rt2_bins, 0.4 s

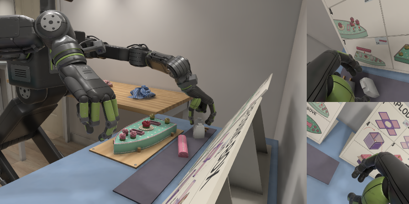R 546 -363 932, -1 0 -100, 98 -19 -1, 29, tips 15 25 124, 24 69 126, 7 69 125, -10 40 66, -21 39 59. L 686 68 850, -1 0 -100, -81 -59 1, 48, tips 15 -15 124, 24 -79 125, 6 -78 125, -10 -40 66, -21 -39 60. Base. Camera 809 -707 1104, -37 90 -24, 92 39 6

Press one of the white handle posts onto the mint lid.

0 128 128 128 128 128 128 179 128 128 128 128 128 128 128 128 128 128 128 128 128 128 128 128 128 107 128 127 126 156 128 123 128 128 134 128 128 133 128 128 128 128 128 128 128 128 128 128
